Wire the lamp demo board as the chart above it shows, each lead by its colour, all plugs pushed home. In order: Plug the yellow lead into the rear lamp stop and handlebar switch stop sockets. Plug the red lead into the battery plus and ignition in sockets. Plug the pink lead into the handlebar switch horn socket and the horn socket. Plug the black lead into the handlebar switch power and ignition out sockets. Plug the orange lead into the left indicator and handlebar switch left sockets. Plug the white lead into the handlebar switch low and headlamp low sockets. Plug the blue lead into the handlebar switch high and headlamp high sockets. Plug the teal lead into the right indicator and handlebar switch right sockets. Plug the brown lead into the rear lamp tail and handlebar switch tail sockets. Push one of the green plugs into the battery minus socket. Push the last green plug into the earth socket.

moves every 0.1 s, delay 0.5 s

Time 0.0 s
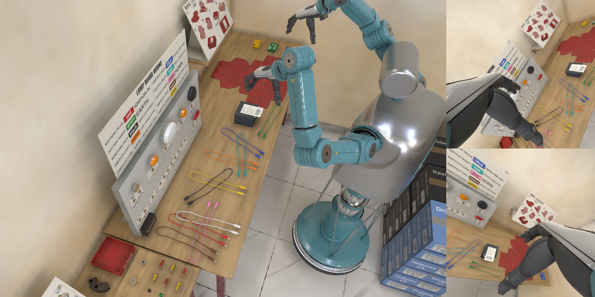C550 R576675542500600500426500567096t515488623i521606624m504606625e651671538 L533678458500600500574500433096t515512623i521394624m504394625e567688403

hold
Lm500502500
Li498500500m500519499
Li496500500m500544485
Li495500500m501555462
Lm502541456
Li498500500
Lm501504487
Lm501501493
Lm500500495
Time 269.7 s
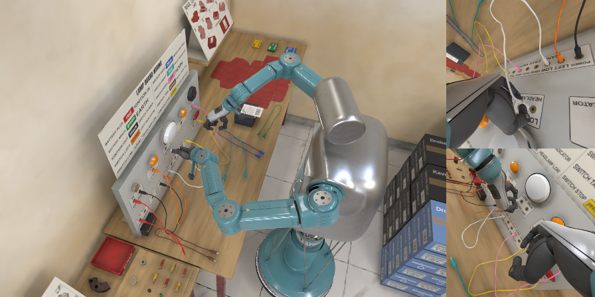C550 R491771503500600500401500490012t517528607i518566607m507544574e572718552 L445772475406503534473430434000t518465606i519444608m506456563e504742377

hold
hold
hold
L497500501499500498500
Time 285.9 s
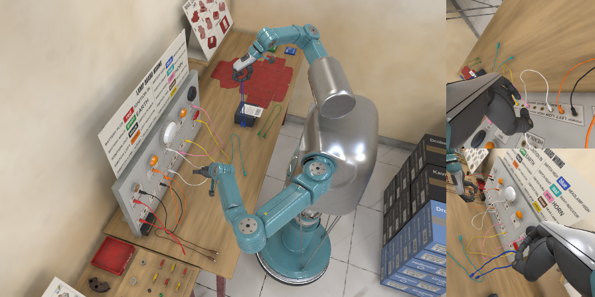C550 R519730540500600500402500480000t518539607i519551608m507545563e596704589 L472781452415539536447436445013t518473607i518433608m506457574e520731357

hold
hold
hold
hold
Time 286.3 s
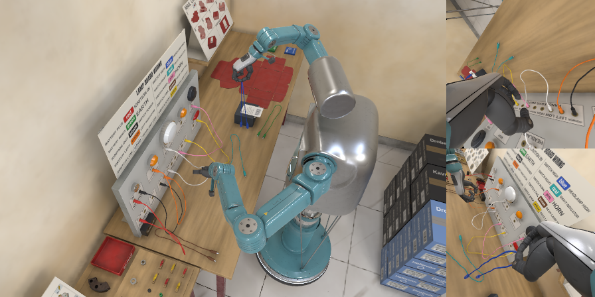C550 R519730540500600500402500480000t518539607i519551608m507545563e596704589 L472781452415539536447436445013t518473607i518433608m506457574e520731357

hold
hold
hold
hold
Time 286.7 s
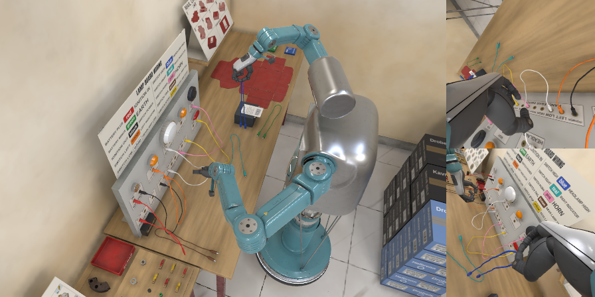C550 R519730540500600500402500480000t518539607i519551608m507545563e596704589 L472781452415539536447436445013t518473607i518433608m506457574e520731357

hold
hold
hold
hold
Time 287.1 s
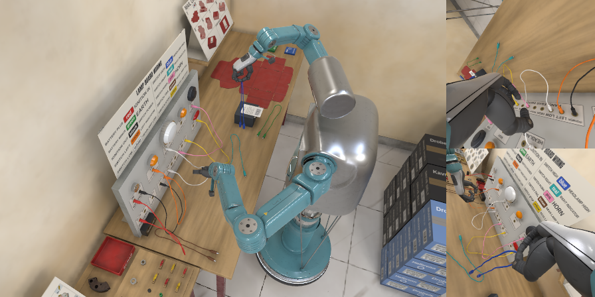C550 R519730540500600500402500480000t518539607i519551608m507545563e596704589 L472781452415539536447436445013t518473607i518433608m506457574e520731357

hold
hold
hold
hold
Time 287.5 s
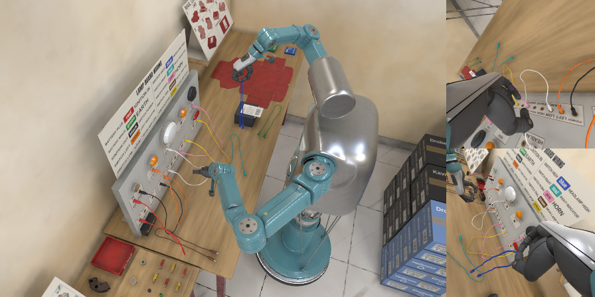C550 R519730540500600500402500480000t518539607i519551608m507545563e596704589 L472781452415539536447436445013t518473607i518433608m506457574e520731357

hold
hold
hold
hold
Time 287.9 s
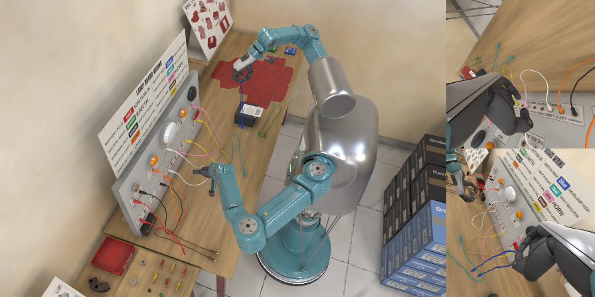C550 R519730540500600500402500480000t518539607i519551608m507545563e596704589 L472781452415539536447436445013t518473607i518433608m506457574e520731357

hold
hold
B497507500
B493520500
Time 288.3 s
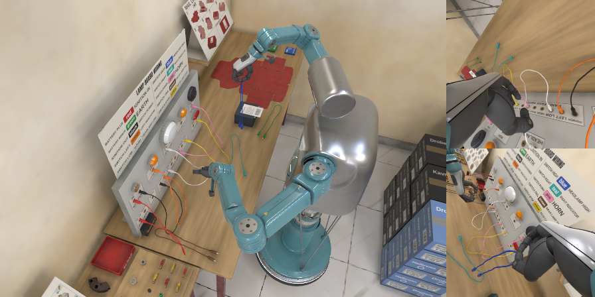C550 R519730540500600500402500480000t518539607i519551608m507545563e596704589 L472781452415539536447436445013t518473607i518433608m506457574e520731357

B488534501
B484543501
B483545501
B485539501
B490527500
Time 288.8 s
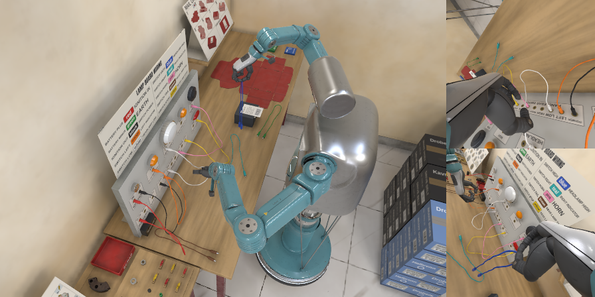C550 R519731539500600500402500480000t518539607i519551608m507545563e596704585 L472781451415539536447435445013t518473607i518433608m506457574e520731353

B496511500
hold
hold
hold
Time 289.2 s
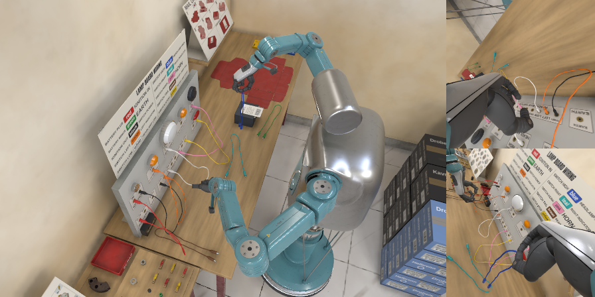C550 R520730517500600500402500480000t518539607i519551608m507545563e596704565 L473781429415538536448436444013t518473607i518433608m506457574e521731333

hold
hold
hold
hold
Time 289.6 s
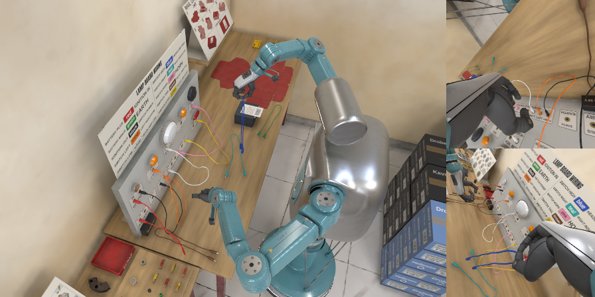C550 R520730512500600500402501480000t518539607i519551608m507545563e596704562 L473781425415539536448436444013t518473607i518433608m506457574e521731330

hold
hold
hold
hold
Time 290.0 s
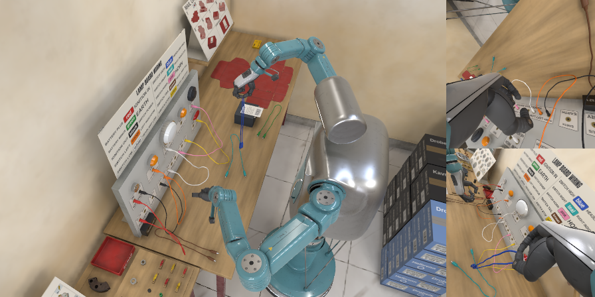C550 R520730512500600500402500480000t518539607i519551608m507545563e596704562 L473781425415539536448436444013t518473607i518433608m506457574e521731330

hold
hold
R506503503500499500500
R512506506500498500500
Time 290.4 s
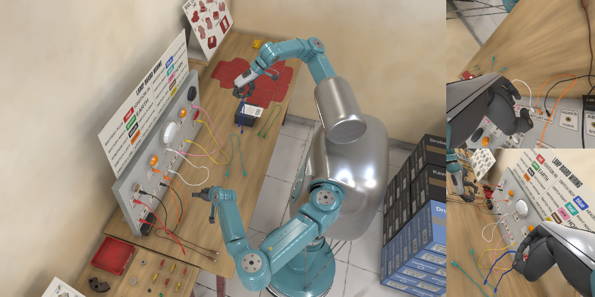C550 R520730512500600500402500480000t518539607i519551608m507545563e596704562 L473781425415539536448436444013t518473607i518433608m506457574e521731330

R517508509500495500500
R521509510500493500500
R525512512500491500500
R529515513500488500500
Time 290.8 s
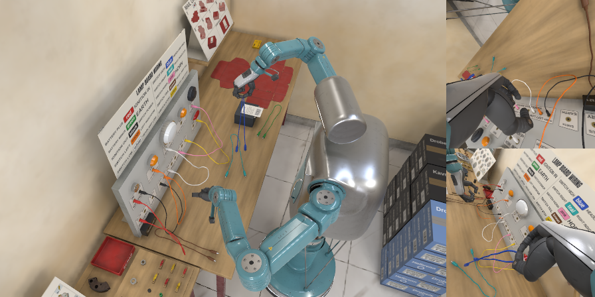C550 R520730512500600500402500480000t518539607i519551608m507545563e597705562 L473781425415539536448436444013t518473607i518433608m506457574e521731330

R530521512500485500500
R528528509500483499500
R518534499500483499500
R507537488500482500500
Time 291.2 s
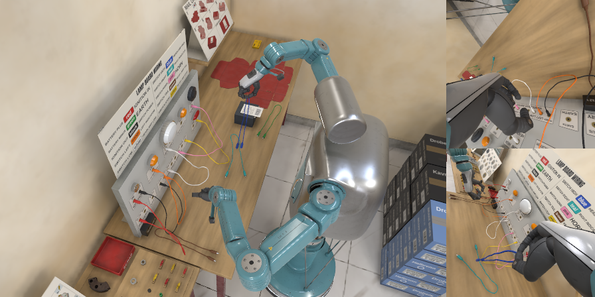C550 R528734516500600500404500472000t518539607i519551608m507545563e607710566 L473781425415539536448436444013t518473607i518433608m506457574e521731330

R499536479500482500500
R495533472500482499500
R493529467500482499500e471501500
R492526465499482500500e468500498
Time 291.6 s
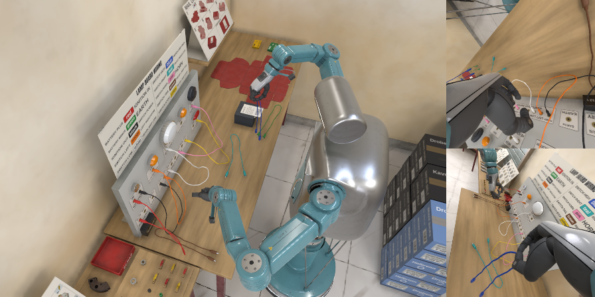C550 R540745521500600500413500451000t518539607i519551608m507545563e620718567 L473781425415539536448436444013t518473607i518433608m506457574e521731330

R492524464499482500500
R492523463500482500500
R492523463500482501500
R492524463499482501500
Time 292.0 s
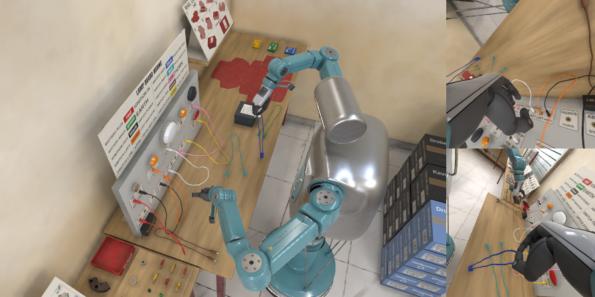C550 R540760511501600501429501429000t518539607i519551608m507545563e612720568 L473781425415539535448435444013t518473607i518433608m506457574e521731330

R492524463499482500500
R493525464500482500500
R493525464500482501500e462510480
R493526465500482501500
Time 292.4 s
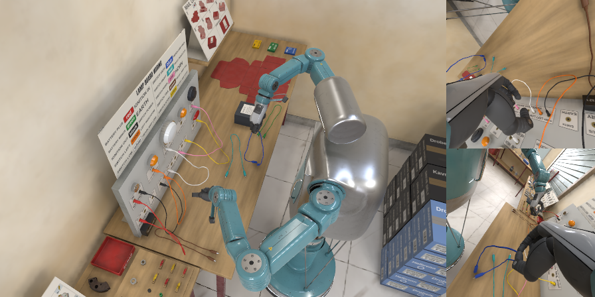C550 R536770495501600501451501413000t518539607i519551608m507545563e596722565 L473781425415539535448435444013t518473607i518433608m506457574e521731330

R493527466500482500500
R493530468500482500500
R493531470499483500500
R495533471499483500500
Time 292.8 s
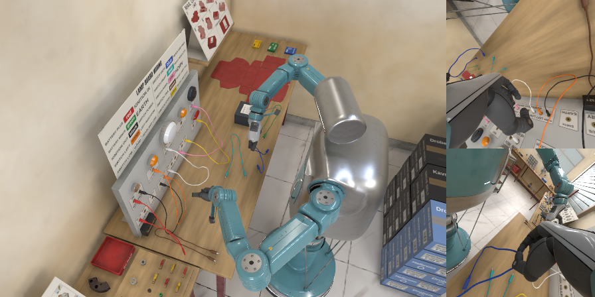C550 R533781479500600500477501403000t518539607i519551608m507545563e578727557 L473781425415539535448435444013t518473607i518433608m506457574e521731330

R496535474500482501500
R495536476500482501500
R495537479500482501500e483521466
R496538481500483501500
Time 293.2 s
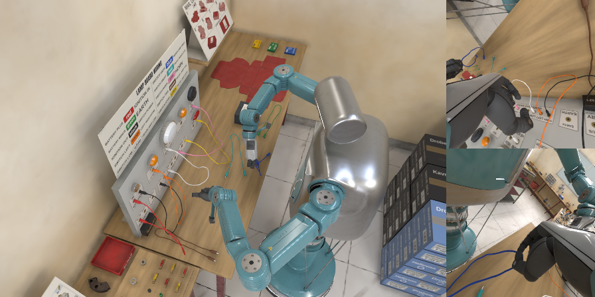C550 R530793464500600500504500400000t518539607i519551608m507545563e564736545 L473781425415539535448435444013t518473607i518433608m506457574e521731330

R497537484500485501500
R498534486500487500500
R498529489500490500500
R499525492500492501500
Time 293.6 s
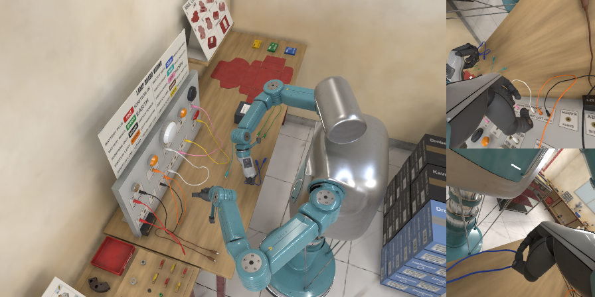C550 R528809453501600500530500405000t518539607i519551608m507545563e555746530 L473781425415539535448435444013t518473607i518433608m506457574e521731330

R499520494500495501500
R499515496500497501500
R499508498
hold
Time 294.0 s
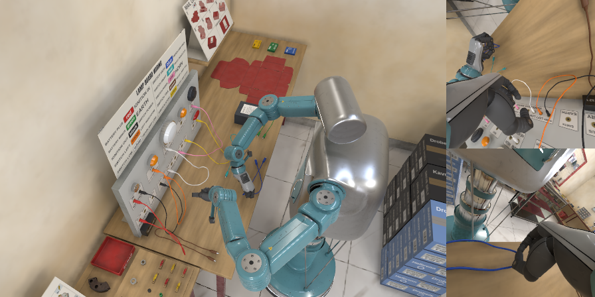C550 R526824446501600500550499414000t518539607i519551608m507545563e553756517 L473781425415539535448435444013t518473607i518433608m506457574e521731330

R500500500
hold
hold
Rt500506496i501495496
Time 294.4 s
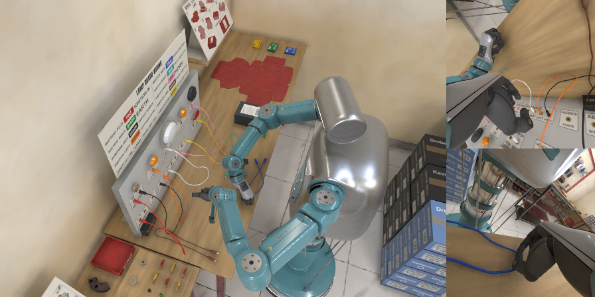C550 R526832444500600500556500417000t518539607i519551608m507545563e553759512 L473781425415539536448436444013t518473607i518433608m506457574e521731330

Rt500501498i500502498m500500502
R500499500t500493500i499510499m500499507
Rt499489500i498514500m500499510
Ri498512501
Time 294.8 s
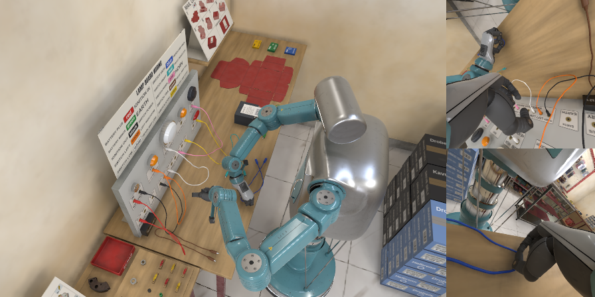C550 R526832444500600500556500417000t518539607i519551608m507545563e553759512 L473781425415539536448436444013t518473607i518433608m506457574e521731330

Rm500500505
Rt500498500i500502500
hold
hold
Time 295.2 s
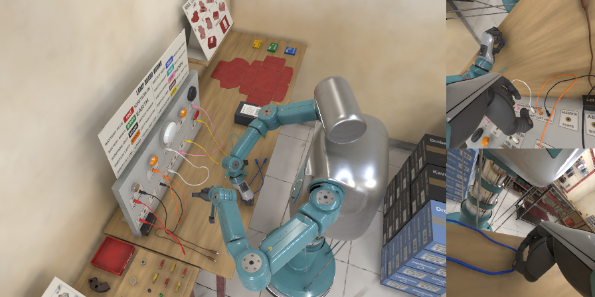C550 R526832444500600500556500417000t518536606i519557607m507544567e553759512 L473781425415539536448436444013t518473607i518433608m506457574e521731330

hold
R500496500
R500486500e495490503
R500477500e494484507
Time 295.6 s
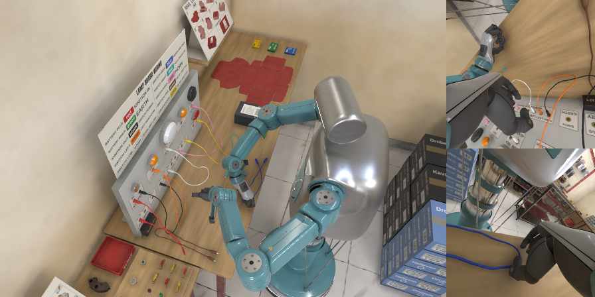C550 R526832444500600500556500417012t517528606i517566608m507544574e553759512 L473781425415539536448436444013t518473607i518433608m506457574e521731330

R500470500
R500468500
R500473500
R500481500
R500491499
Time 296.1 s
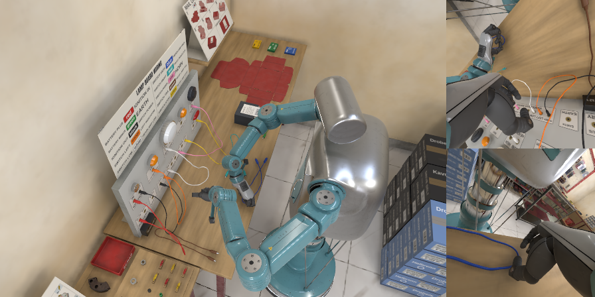C550 R526828444499600500556500417012t517528606i518566608m507544574e551755514 L473781425415538536448436444013t518473607i518433608m506457574e521731330

hold
hold
hold
R500499505500504499500 L493500503
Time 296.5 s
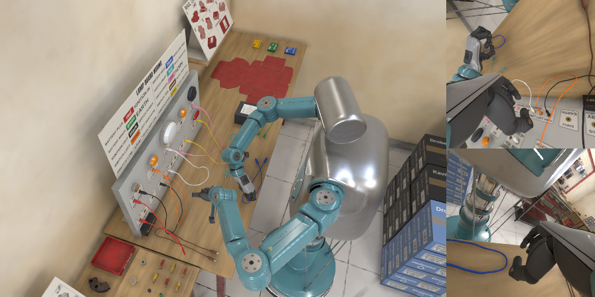C550 R526816444499600500556500417012t517528606i518566608m507544574e550750517 L473781425415539536448436444013t518473607i518433608m506457574e521731330

R500497511500509499500 L487500507
R500496516500517500500 L486500508500501500500
R500495517500525501500e513491533 L488500506
R500494520501533500500e517487537 L493500503
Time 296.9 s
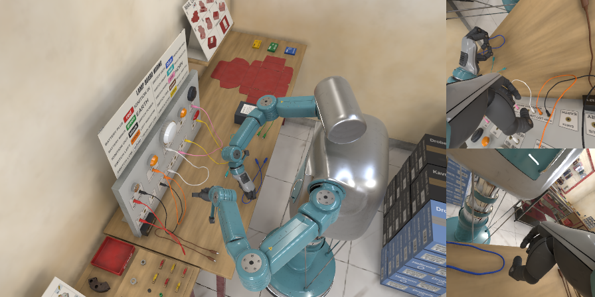C550 R526815444500600500556500417012t517528606i518566608m507544574e550750517 L473781425415539536448436444013t518473607i518433608m506457574e521731330

R500494523500538500500e521485539
R501493525500541500500 L500501500501500500500
R501492527500541500500
R501492528499541499500 L500500500
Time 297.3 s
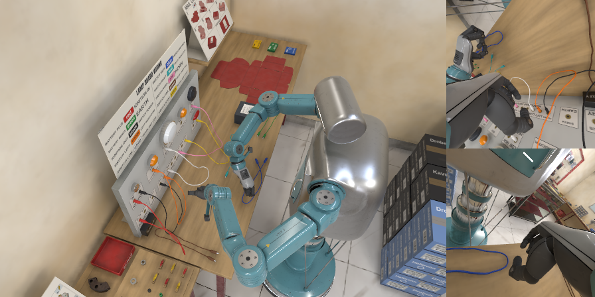C550 R526813450500600500535500406012t517528606i518566608m507544574e554748527 L467781428415539536447436445013t518473607i518433608m506457574e518731333

R501494529499541499500
R501495529500541500500
R501496529500541500500
R501499530500542500500
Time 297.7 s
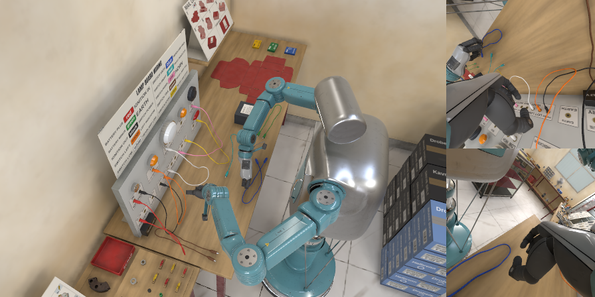C550 R526810461500600501476501403012t517528606i518566608m507544574e564741543 L467781428415538537447436444013t518473607i518433608m506457574e518731333

R501501530501542500500
R501503528501541500500
R501505525501541500500
R501506522501540500500
